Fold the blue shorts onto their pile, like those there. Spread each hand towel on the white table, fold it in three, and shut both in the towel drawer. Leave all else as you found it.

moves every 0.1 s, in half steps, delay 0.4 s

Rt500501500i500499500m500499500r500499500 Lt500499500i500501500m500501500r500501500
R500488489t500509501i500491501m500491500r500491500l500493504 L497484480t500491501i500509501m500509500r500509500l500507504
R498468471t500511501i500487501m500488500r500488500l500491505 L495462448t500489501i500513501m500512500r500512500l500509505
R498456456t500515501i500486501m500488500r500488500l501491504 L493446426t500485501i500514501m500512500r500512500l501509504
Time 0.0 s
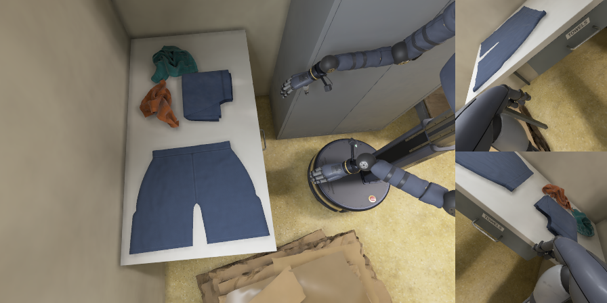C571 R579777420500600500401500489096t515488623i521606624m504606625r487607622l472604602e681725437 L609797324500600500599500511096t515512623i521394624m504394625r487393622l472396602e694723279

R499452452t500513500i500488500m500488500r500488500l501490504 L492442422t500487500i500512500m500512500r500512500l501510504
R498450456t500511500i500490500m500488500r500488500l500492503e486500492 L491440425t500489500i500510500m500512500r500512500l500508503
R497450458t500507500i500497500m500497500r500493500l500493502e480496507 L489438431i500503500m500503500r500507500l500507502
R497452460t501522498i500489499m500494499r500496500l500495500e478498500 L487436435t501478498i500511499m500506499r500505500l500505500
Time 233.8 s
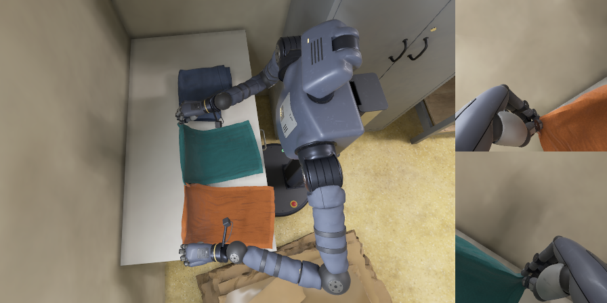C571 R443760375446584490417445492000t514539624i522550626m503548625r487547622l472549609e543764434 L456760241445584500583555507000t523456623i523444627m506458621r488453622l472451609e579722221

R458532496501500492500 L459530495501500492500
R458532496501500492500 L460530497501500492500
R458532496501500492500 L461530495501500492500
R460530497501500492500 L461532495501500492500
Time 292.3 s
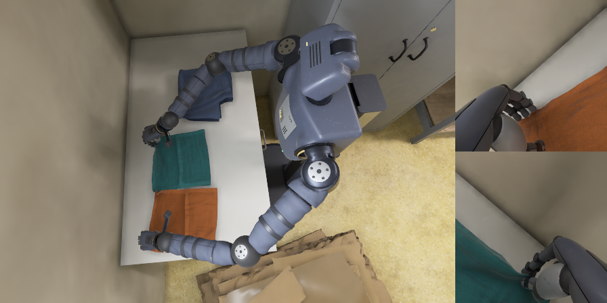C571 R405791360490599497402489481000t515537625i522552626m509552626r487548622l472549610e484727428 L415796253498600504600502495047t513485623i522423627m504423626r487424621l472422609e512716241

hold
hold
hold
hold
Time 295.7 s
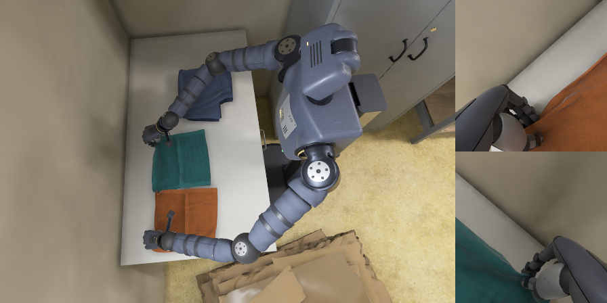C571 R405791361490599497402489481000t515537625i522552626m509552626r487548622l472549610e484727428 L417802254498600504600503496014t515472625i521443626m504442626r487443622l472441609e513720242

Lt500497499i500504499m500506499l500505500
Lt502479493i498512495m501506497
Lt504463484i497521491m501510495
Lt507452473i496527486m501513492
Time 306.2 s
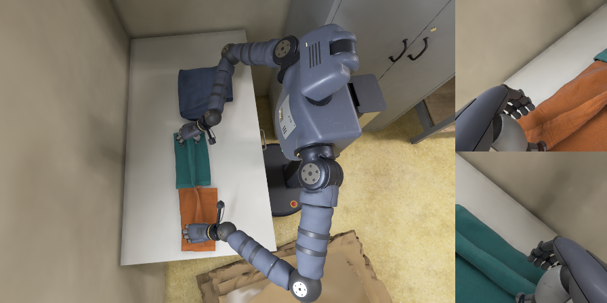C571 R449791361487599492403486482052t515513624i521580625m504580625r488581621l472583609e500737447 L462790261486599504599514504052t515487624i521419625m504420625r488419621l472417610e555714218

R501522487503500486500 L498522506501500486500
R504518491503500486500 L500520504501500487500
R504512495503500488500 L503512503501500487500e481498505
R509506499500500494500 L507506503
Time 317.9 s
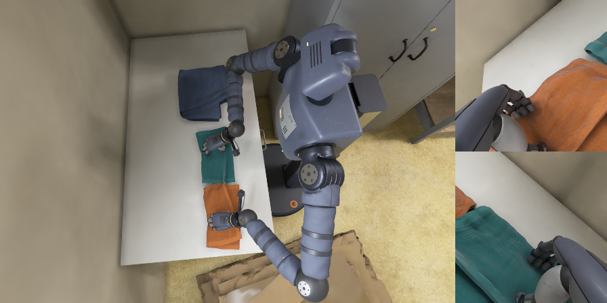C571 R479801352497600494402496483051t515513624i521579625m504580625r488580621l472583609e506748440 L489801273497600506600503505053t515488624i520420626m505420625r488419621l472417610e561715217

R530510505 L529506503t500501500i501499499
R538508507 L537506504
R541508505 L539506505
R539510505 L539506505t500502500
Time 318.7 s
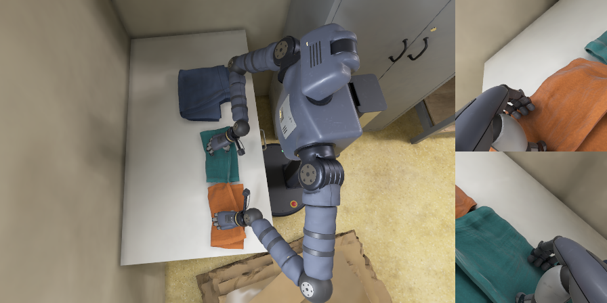C571 R486801353497600494402496483053t515513624i521581625m504581625r487581622l472583609e508749441 L495801274497600505600503505052t515486624i521419625m504419626r488418622l472417610e564714217

R539508505e514510503 L539506505t500503500
R539508505r501500500e516510502 L537506504i500501501
R538508507e516510504 L537504504
R540510507t500497501e516510504 L539506505
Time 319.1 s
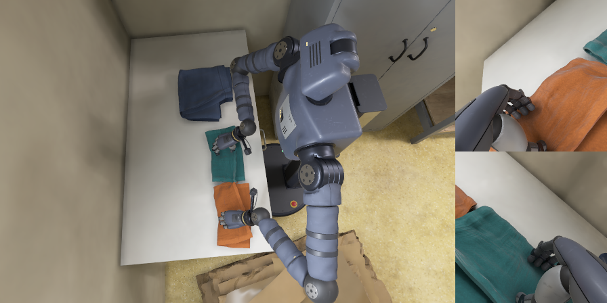C571 R493801353497600494402497482052t515513624i521581625m504581625r487581622l472583609e511751442 L502801275497600505600503504052t515486624i521419625m504419626r488419621l472417610e567712216

R538508507501498498500 L537506504t501503500
R526508504i500498501m500499501 L526504504i500501500
hold
Rt500495500
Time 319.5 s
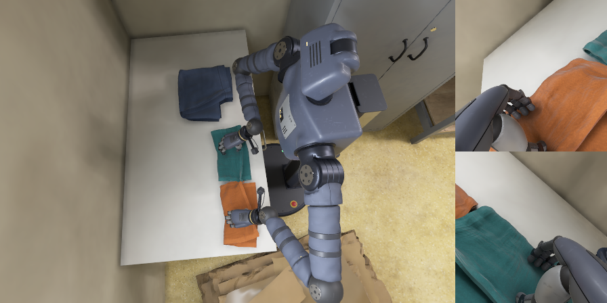C571 R500801354498600495402497482052t515513624i521581625m504581625r488581621l472583609e514753442 L509801276497600505600503504052t515486624i521419626m504419625r488419621l472417610e570710215

Ri500499500
L503504499t500502500i500501499m500501499
R506504502i500499499m500499500 L503498499
R506496502 L503490499
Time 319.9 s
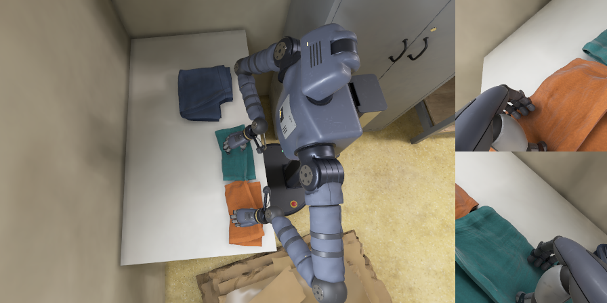C571 R505801355498600495402497481051t515514625i521580626m504580626r488581621l472583609e515754442 L514801277497600505600503504053t515487624i521420626m504419625r488419621l472417610e571709215

R504488501 L501482498500502500500t500502501
R502480501 L500478500m500500501
R502472501499500502500i500501500m500500499 L500472500499500502500t500499500i500499500
R501468503499500504500t500502499m500501499 L500468500t500497500m500499501
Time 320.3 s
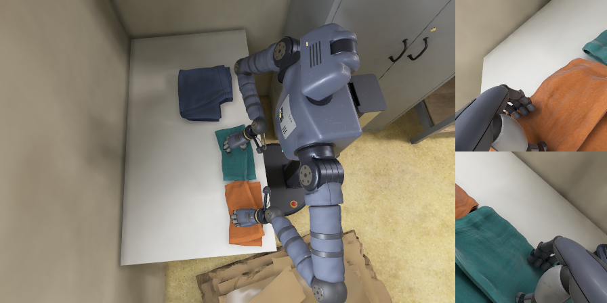C571 R505801355498600495402497481052t515513625i521580626m504580626r488581621l472583609e515754442 L514800277497600505600502504052t515487624i521420625m504420625r488419621l472417610e571708215

R499464504t500503499 L501464498501500503500
R499462502499500502500m500501500e487494495 L501462498500500504500
R500474500499500502500t500502500 L501474498
R500490500
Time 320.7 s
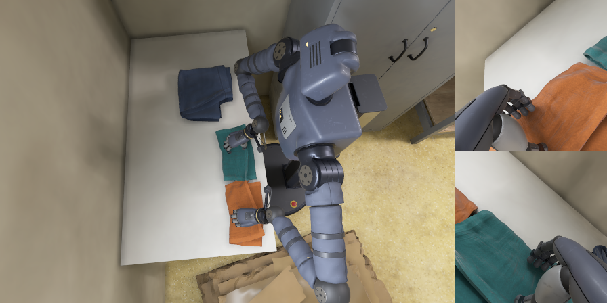C571 R506797355498600495402497481054t515510625i521579625m504579626r488581621l472583609e515754442 L515796277497600505600503503054t515489625i521421625m504420625r488419621l472417610e572705214

hold
L500500500
R497500501501500503500 L498498499500502500500
R474488505499502508500 L481490484500514500500
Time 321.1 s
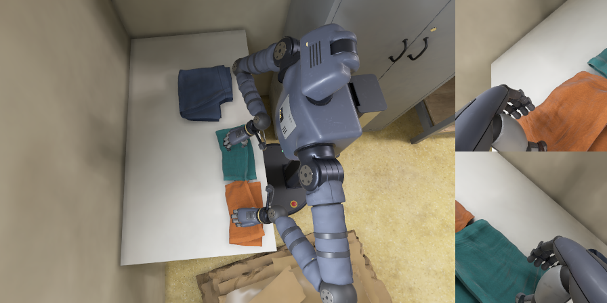C571 R506789355496600494402495481052t515513624i521580625m504580625r488581621l472583609e513753441 L515789276495600505600505504052t515487625i521420625m504420626r488419621l472417610e574699214

R449476510498502516500 L461478467499526502500
R435470513498502521500 L452472459499534502500
R433472512498502521500e478474517 L451472461499536502500
R437476512496504520500e481474516 L455476463500534504500
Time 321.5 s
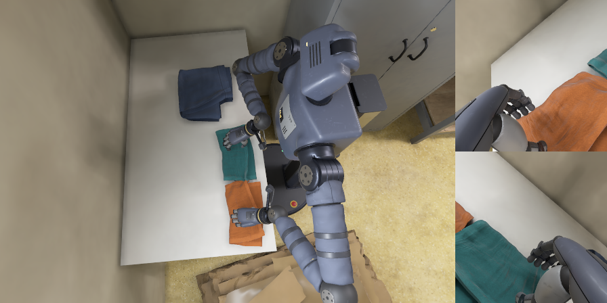C571 R505789355495600494402494481051t515514624i521580625m504580625r488581621l472583609e513753441 L514788276495600505600505502052t515487625i521420625m504420626r488419621l472417610e574699214

R442480509496504520500e487478516 L458482464500532504500
R453486509498502516500 L464490471499528502500
R465490508499502513500 L472496478499524502500
R470492505500502511500 L477500482499522502500
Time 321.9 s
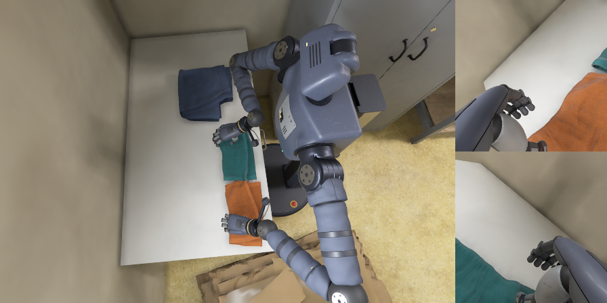C571 R491783358480598493404479483051t515514624i521580625m504580625r488581621l472583609e510749445 L504783268495600506597506477052t515487625i521420625m504419626r488419621l472417610e577690213

R472494506500502511500 L477500482499520502500
R469496507498500510500 L475500482500522500500
R469496507498500510500 L476500480500522500500
R467494506499502513500 L473500481499524502500
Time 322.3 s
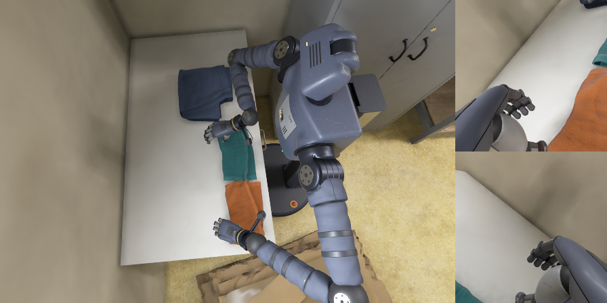C571 R481780360469595492406468485051t515514624i521580625m504580625r488581621l472583609e508745447 L497781262494600507591508458052t515487625i521420625m504419626r488419621l472417610e576689213

R461492506499502514500e491488505 L470500477499530502500
R456494508499502514500e491486507 L466500476502536501500
R453494509498502516500e494488509 L463498475501536503500
R455494510500502517500e497492507 L463500475499536502500
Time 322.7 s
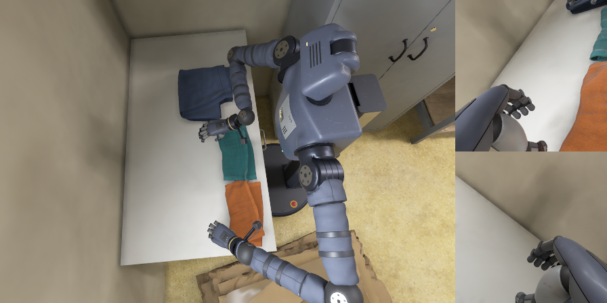C571 R474778361462592492409461486051t515514624i521580625m504580625r488581621l472583609e507743449 L491781258495600507583508445052t515487625i521420625m504419626r488419621l472417610e575692213

R458494509500502517500e496492505 L465500475499536502500
R458496507498502516500 L466500476499536502500
R460496508498502516500 L468500477499534502500
R462496509498502516500 L469500479499534502500
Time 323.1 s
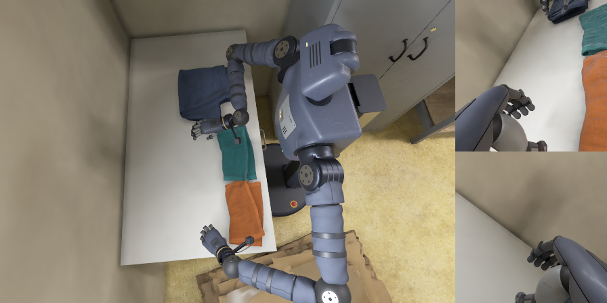C571 R464777363451587492414451488051t515514624i521580625m504580625r488581621l472583609e506741451 L484781252495600509566510426052t515487625i521420625m504419626r488419621l472417610e571701214

R465498508498502516500 L469500479500536500500
R467500508500502517500 L471500482500536500500
R469500507500500517500 L472500483497534501500
R474500505499500514500 L478500485497530501500
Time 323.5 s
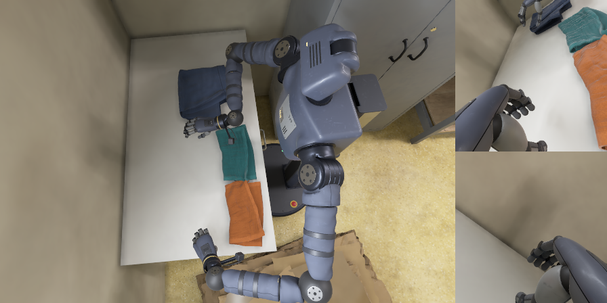C571 R455775364441580492420440490051t515514624i521580625m504580625r488581621l472583609e506739451 L477781247496599510544511411052t515487625i521420625m504419626r488419621l472417610e562712216

R486500503 L488500493500518500500
L496500499
R502498501499500502500
hold
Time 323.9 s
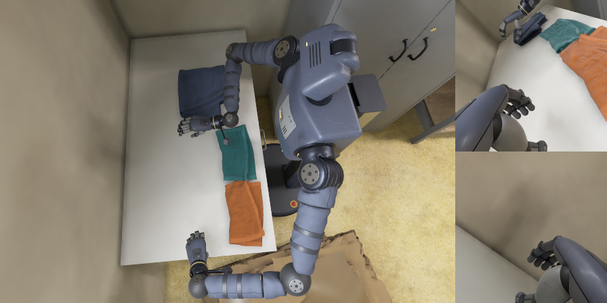C571 R447775366431572492428431490051t515514624i521580625m504580625r488581621l472583609e506740451 L470781243498599510520510403052t515487625i521420625m504419626r488419621l472417610e550719221

hold
hold
Re523522501
R500500500e548542499
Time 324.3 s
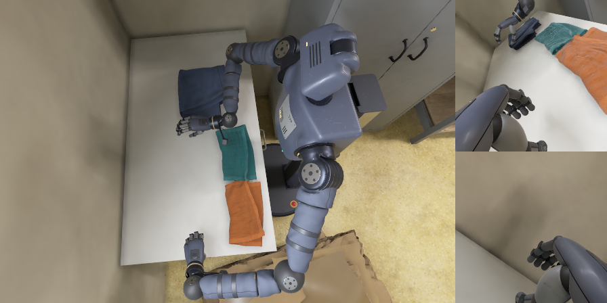C571 R446775366430571491430429491051t515514624i521580625m504580625r488581621l472583609e506740451 L469781243499599511515511402052t515487625i521420625m504419626r488419621l472417610e546721222

Re559550498
Re563548493
Re565548487
Re566546481
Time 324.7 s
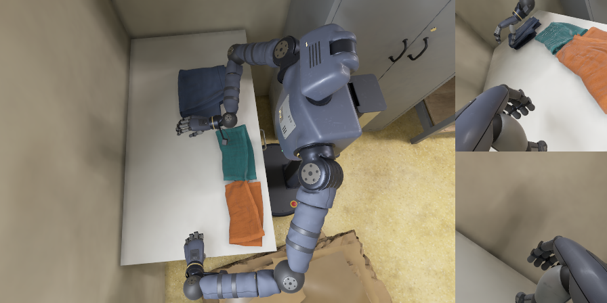C571 R446775366430571492430429491051t515514624i521580625m504580625r488581621l472583609e508742452 L469781243499599511515511402052t515487625i521420625m504419626r488419621l472417610e546721222

Re567546477
R500500500e569544472
Re570542463
Re571540457
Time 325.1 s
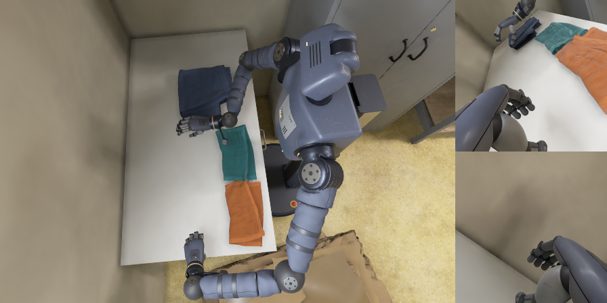C571 R446775366430571492430429491051t515514624i521580625m504580625r488581621l472583609e521752450 L469781243499599511515511402052t515487625i521420625m504419626r488419621l472417610e546721222

Re571536451
Re571532444
Re569528439
Re557522443
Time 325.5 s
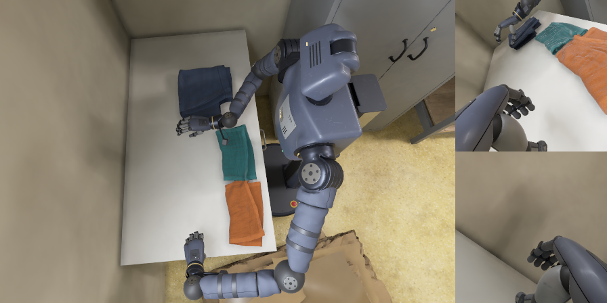C571 R446775366430571492430429491051t515514624i521580625m504580625r488581621l472583609e536761444 L469781243499599511515511402052t515487625i521420625m504419626r488419621l472417610e546721222

hold
hold
hold
hold
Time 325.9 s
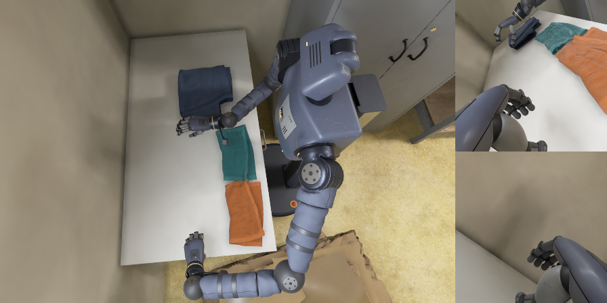C571 R446775366430571492430429491051t515514624i521580625m504580625r488581621l472583609e551768433 L469781243499599511515511402052t515487625i521420625m504419626r488419621l472417610e546721222

hold
Re512504485
Re528508466
Re535508454
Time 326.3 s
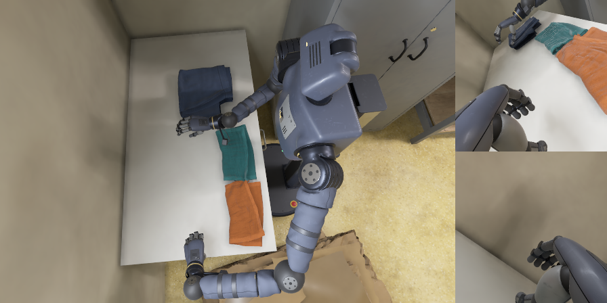C571 R446775366430571492430429491051t515514624i521580625m504580625r488581621l472583609e554770429 L469781243499599511515511402052t515487625i521420625m504419626r488419621l472417610e546721222

Re533506455
hold
hold
hold
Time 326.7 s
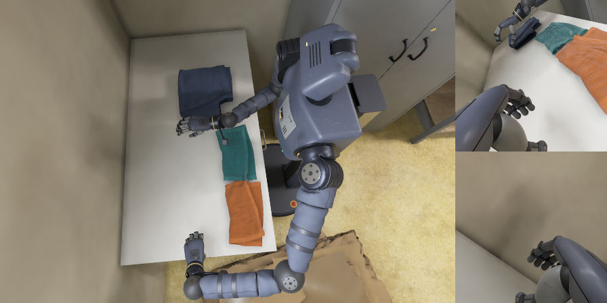C571 R446775366430571491430429491051t515514624i521580625m504580625r488581621l472583609e557771426 L469781243499599511515511402052t515487625i521420625m504419626r488419621l472417610e546721222

B498500499
B489500498
B476500496
B463500493
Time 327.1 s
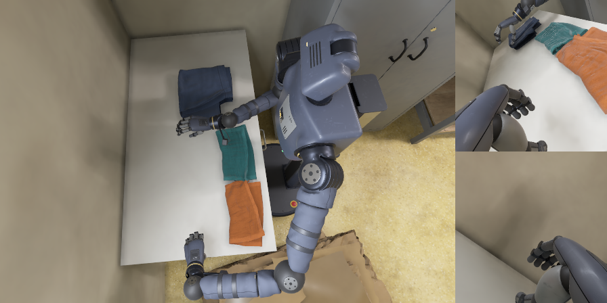C571 R446775366430571492430429491051t515514624i521580625m504580625r488581621l472583609e561771420 L469781243499599511515511402052t515487625i521420625m504419626r488419621l472417610e546721222

B452500491
R507496503 B444501489
B439501488
B437501489
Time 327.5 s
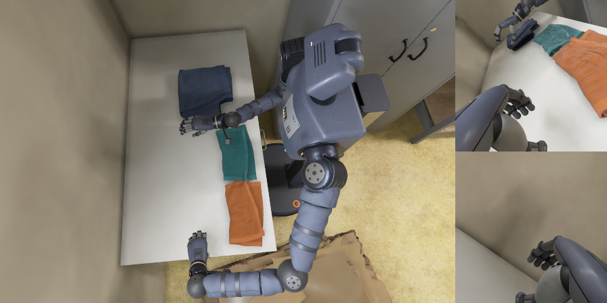C571 R452776368430571492430430491051t515514624i521580625m504580625r488581621l472583609e566771421 L474781244500599511514511402052t515487625i521420625m504419626r488419621l472417610e550721223

B439500491
B444500491
B451500491
B461500492
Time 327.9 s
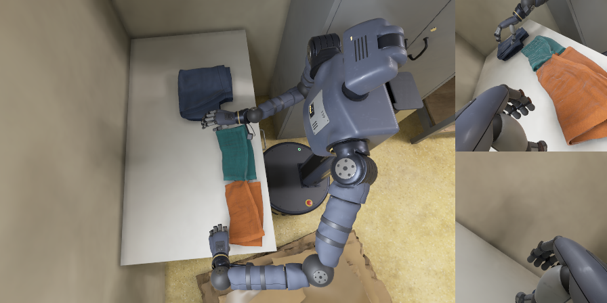C571 R478775375429571494430429494051t515514624i521580625m504580625r488581621l472583609e592771424 L496781251499599511511511401052t515487625i521420625m504419626r488419621l472417610e568721227

L496502500 B474500494
B487500497
B492500500
B486500502
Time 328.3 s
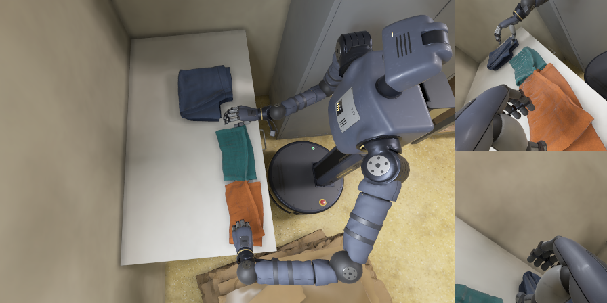C571 R502775380429570496430429496051t515514624i521580625m504580625r488581621l472583609e618771426 L517780255499599511508511401052t515487625i521420625m504419626r488419621l472417610e590721229

B473500504
B460500505
B449500506
B442500507
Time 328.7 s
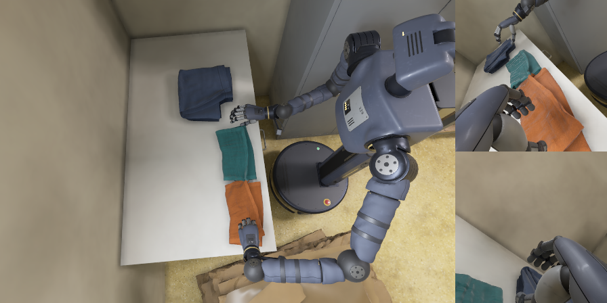C571 R508775381429571497429429496051t515514624i521580625m504580625r488581621l472583609e626771426 L522781256500599511508511401052t515487625i521420625m504419626r488419621l472417610e596721230

B438500508
B437500508
B439500507
B444500507
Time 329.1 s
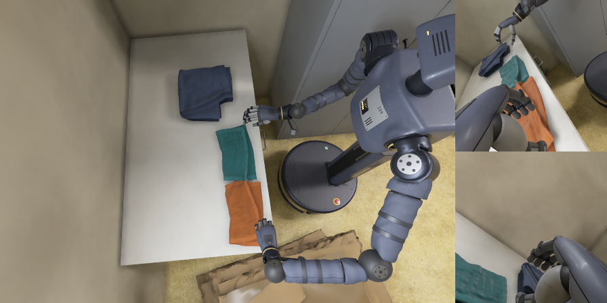C571 R526775380429571496430429495051t515514624i521580625m504580625r488581621l472583609e641771427 L542781256500599511509511401052t515487625i521420625m504419626r488419621l472417610e613721231

B452500506
B462500505
B474500503
B487500502
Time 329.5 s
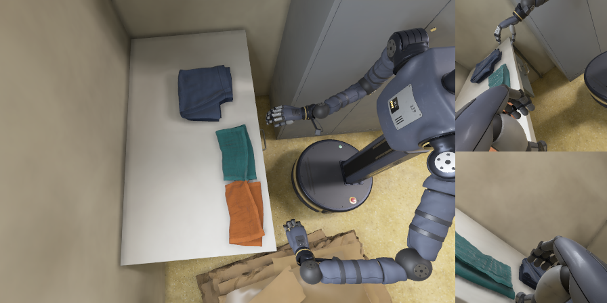C571 R553775379429570494430429494051t515514624i521580625m504580625r488581621l472583609e667771429 L571781255499599511511511401052t515487625i521420625m504419626r488419621l472417610e643721231

hold
hold
hold
hold
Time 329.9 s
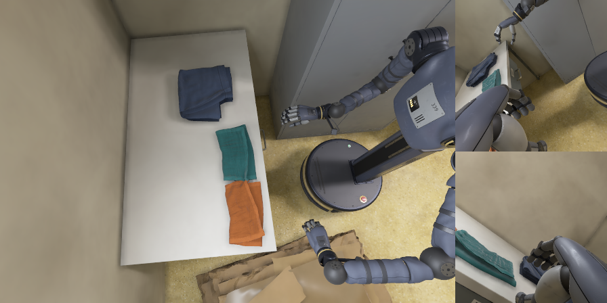C571 R567775379429570493430429493051t515514624i521580625m504580625r488581621l472583609e683771430 L587780255499599511512511401052t515487625i521420625m504419626r488419621l472417610e662721232

hold
Rt501500500i500502500 B500500500
Rt521511500i501515499m500507502r499502501
Rt546533491i503535493m500523503r499512500l498505499
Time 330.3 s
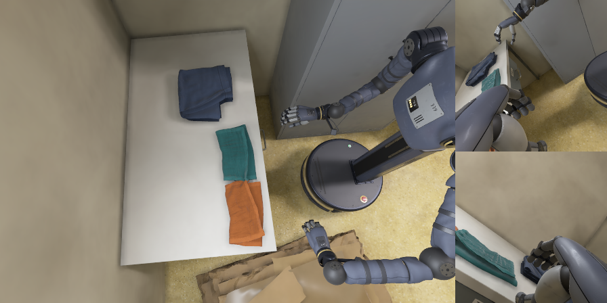C571 R566775379430571493430429493051t515514624i521580625m504580625r488581621l472583609e683771430 L586781255499599511512511401052t515487625i521420625m504419626r488419621l472417610e663721232

Rt553555474i505552480m500553492r497539494l494518494
Rt532568458i504543478m500557482r496548487l491527488
Rt498563457i503525483m500541481r496543482l490530481
Rt484540471i501509492r497528482l494519486
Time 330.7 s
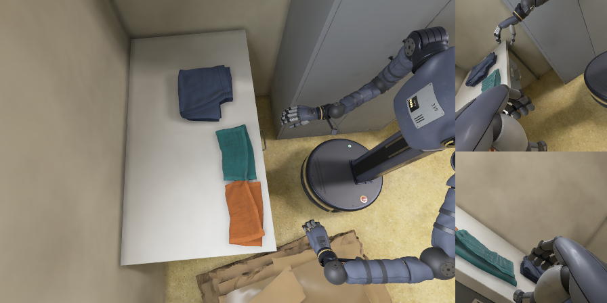C571 R567775379429571493430429493053t526518625i521588625m504584626r488582622l472583609e683771430 L587781255499599511512511401052t515487625i521420625m504419626r488419621l472417610e663721232

Rt489516488i501505495m500510491r499510492l497511491
Rt494504498i499492504m500500499r500500499l499505495
Rt501499502i498468512m501479510r501484510l500498502
Rt503496504i497449507m501451512r503463512l503479510
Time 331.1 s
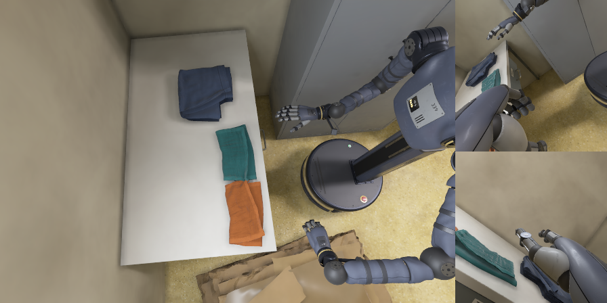C571 R567775379429571493430429493032t569594579i526637603m504644611r483634608l462613594e683771430 L587781255499599511512511401052t515487625i521420625m504419626r488419621l472417610e663721232

Rt505494505i498456499m501446504r503453506l506461509
Ri499472492m500460494r503456495l506457500
Rm500481493r501475493
Rm500493496l502488495
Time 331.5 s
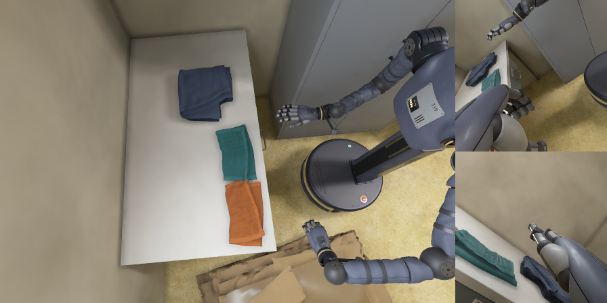C571 R567775379429571493430429493010t560602575i525619611m504635615r483631608l461618590e683771430 L587781255499599511512511401052t515487625i521420625m504419626r488419621l472417610e663721232

Rr500496497l501495497
R500502500m500499499r500498498 L500502500
R500510500e500510500 L500510500e500510500
R500522500e500524500 L500522500e500522500
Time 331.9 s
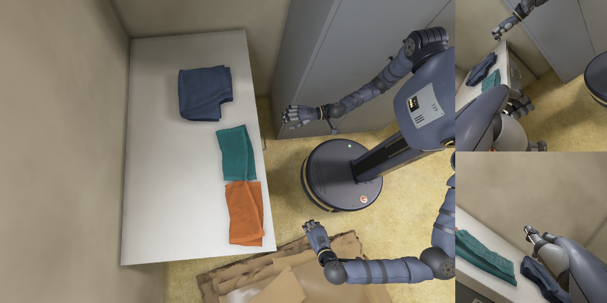C571 R567775379429571493430429493000t564596579i523581605m505586612r487581608l468572594e683771430 L587781255499599511512511401052t515487625i521420625m504419626r488419621l472417610e663721232

R500536500e500536500 L500534500e500536500
R500546500e503542499 L500544500e499544502
R500552500e503544497 L500552500e499548502
R500550500e503544497 L500550500e499546502
R500544500e501542498 L499544502e500542500
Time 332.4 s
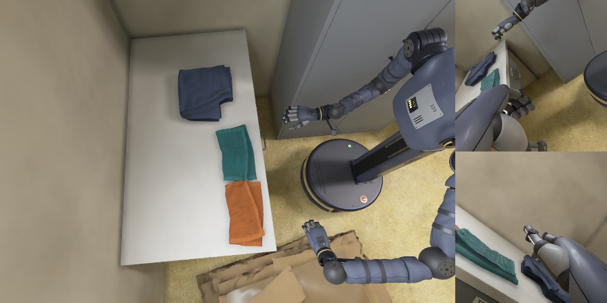C571 R567778379429571493430429493000t564596579i523580605m505584611r487579606l469569591e683774430 L587783255499599511512511401052t515487625i521420625m504419626r488419621l472417610e662723232

R500540500e500542500 L501540503e500540500
R500538500e499542502 L502540501e500540500
R500540500e500542500 L500542500e500542500
R500542500e500542500 L500542500e500544500
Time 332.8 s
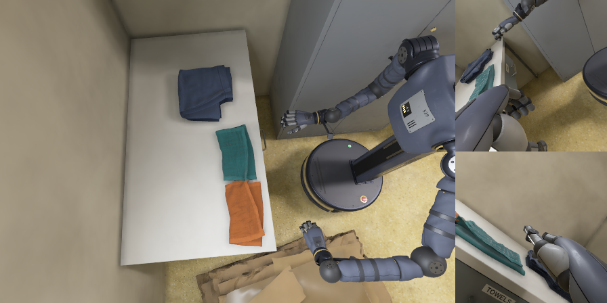C571 R567788379429571493430429493000t564596579i523580605m505584611r487579606l469569591e684783429 L587794255499599511512511401052t515487625i521420625m504419626r488419621l472417610e662733233

R499542502e500542500 L500540500e500542500
R499540502e499542502 L500540500e500540500
R500538500e499542502 L500540500e500540500
R500532500e497542503 L500532500e501538498
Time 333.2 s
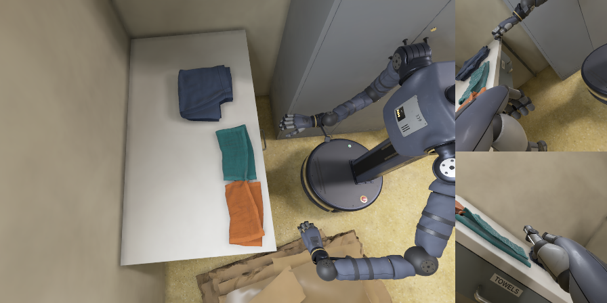C571 R567797379429570493430429493000t564596579i523580605m505584611r487579606l469569591e684792429 L587803255499599511512511401052t515487625i521420625m504419626r488419621l472417610e662742233

R500520500e496534505 L500520500e503528497
R502508501e497516503
hold
hold
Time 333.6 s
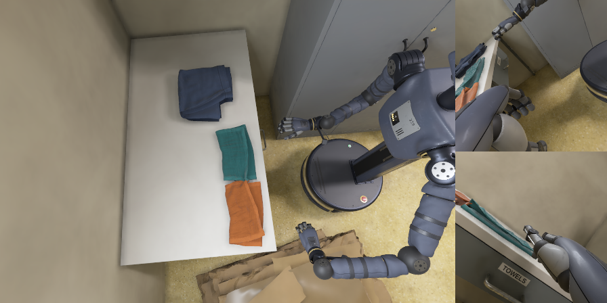C571 R567806379429571493430429493000t564596579i523580605m505584611r487579606l469569591e684801429 L587812255499599511512511401052t515487625i521420625m504419626r488419621l472417610e662751233

R500502500
hold
R494508500499498504500e497500501
R480532496497494512500e493500502
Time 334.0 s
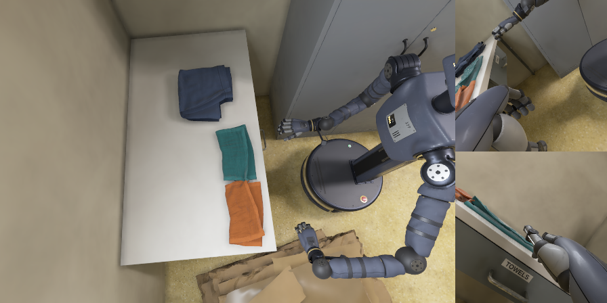C571 R567809379429570493430429493000t564596579i523580605m505584611r487579606l469569591e683805430 L587814255499599511512511401052t515487625i521420625m504419626r488419621l472417610e663754232

R467554496496492520500e489500496
R465558495496490520500e483500495
R471554493495488517500e460498519
R471548493494488519500e433492549
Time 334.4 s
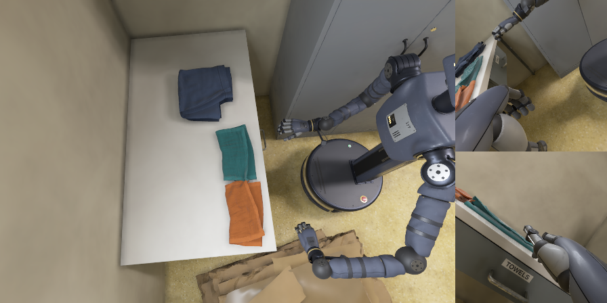C571 R566809379429570493431428493000t564596579i523580605m505584611r487579606l469569591e683805430 L587814255499599511512511401052t515487625i521420625m504419626r488419621l472417610e663754232

R467542496496488522500e416486555
R468536498496488522500e417482540
R471530497495490517500
R471524497495492513500
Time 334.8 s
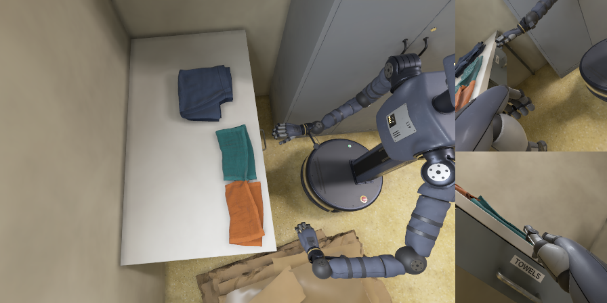C571 R559820377421559486442419490000t564596579i523580605m505584611r487579606l469569591e678805431 L587814255499599511512511401052t515487625i521420625m504419626r488419621l472417610e662754232

R470522499496492509500
R499500502500500500500
hold
hold
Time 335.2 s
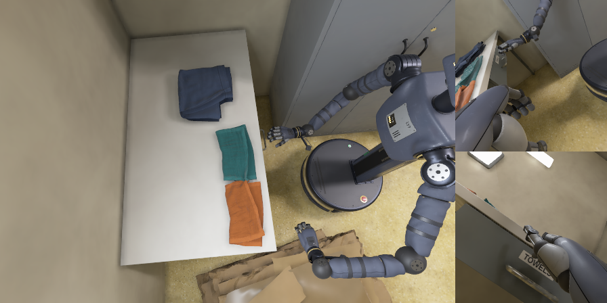C571 R552828376414546478456411488000t564596579i523580605m505584611r487579606l469569591e661802439 L587814255499599511512511401052t515487625i521420625m504419626r488419621l472417610e663754232

hold
hold
hold
hold
